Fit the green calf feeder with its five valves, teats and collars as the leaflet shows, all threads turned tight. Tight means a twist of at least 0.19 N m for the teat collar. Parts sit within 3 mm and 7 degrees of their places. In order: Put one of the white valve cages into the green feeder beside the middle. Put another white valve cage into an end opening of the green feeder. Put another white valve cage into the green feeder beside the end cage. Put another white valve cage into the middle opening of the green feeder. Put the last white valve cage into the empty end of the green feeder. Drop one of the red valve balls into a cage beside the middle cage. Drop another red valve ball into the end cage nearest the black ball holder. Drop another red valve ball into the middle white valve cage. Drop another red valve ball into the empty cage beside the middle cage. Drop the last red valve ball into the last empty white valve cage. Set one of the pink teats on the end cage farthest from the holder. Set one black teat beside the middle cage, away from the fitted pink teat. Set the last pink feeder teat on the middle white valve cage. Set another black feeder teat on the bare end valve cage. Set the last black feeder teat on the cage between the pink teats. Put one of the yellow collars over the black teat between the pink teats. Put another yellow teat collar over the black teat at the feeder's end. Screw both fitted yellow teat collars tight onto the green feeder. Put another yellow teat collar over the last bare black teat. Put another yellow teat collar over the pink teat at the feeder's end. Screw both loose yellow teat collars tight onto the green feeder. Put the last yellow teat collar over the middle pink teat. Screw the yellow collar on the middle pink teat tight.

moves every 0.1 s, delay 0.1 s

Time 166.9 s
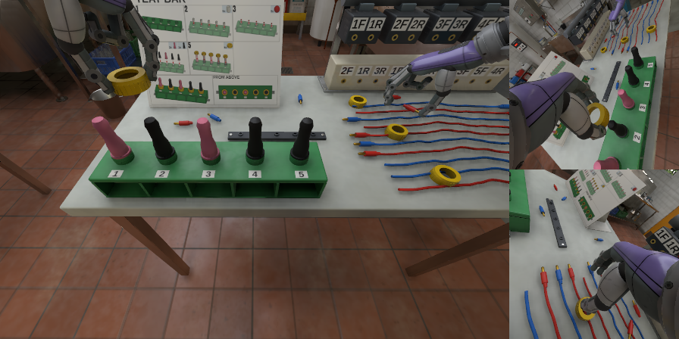C550 R591566354500600500430500571059t515510624i524583625m506584625r490541566e612533267 L455532318500600501429501429044t515484624i524426625m506424625r490457556e388526265 E500550

R520525511500510499500
R508515505500506499500
R502506502501502500500
R500500501501500500500
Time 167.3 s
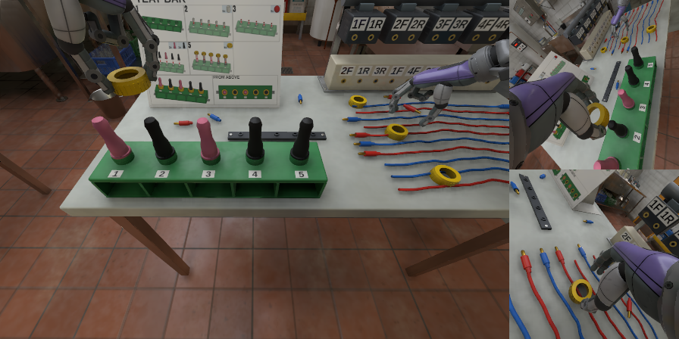C550 R598575358500600499439500580059t515510624i524583625m506584625r490541566e610536268 L455532318500600501429500429044t515484624i524426625m506424625r490457556e388526265 E500550

hold
R499500500
R499501500
R499510500
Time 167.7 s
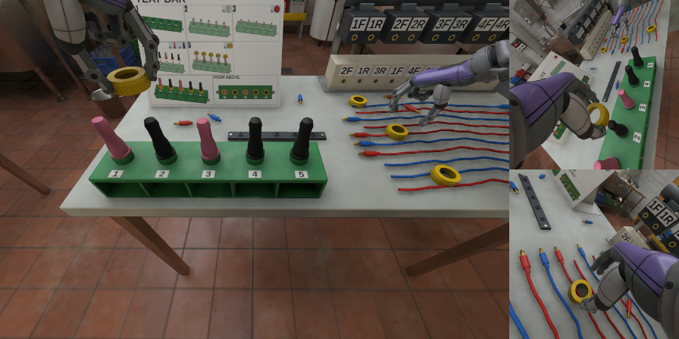C550 R598575358500600500439500579059t515510624i524583625m506584625r490541566e610536268 L455532318500600501429500429044t515484624i524426625m506424625r490457556e388526265 E500550

R499519500e501503498
R499524500
R500522500
R500519499
